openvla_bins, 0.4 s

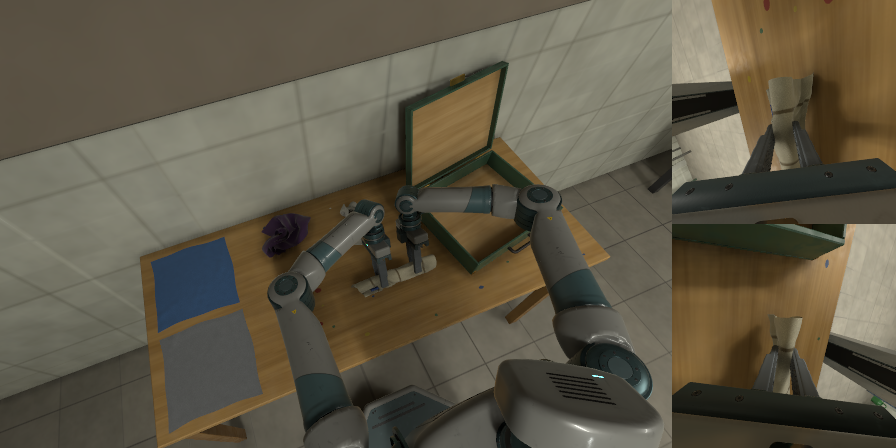R 267 144 1193, 20 84 51, 30 44 -84, 21. L 151 184 1172, 21 84 51, -30 -44 85, 32. Base. Camera 1168, -4 -54 -84

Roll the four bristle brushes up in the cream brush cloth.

141 156 110 78 145 119 36 141 157 110 80 145 120 62 128 128 128
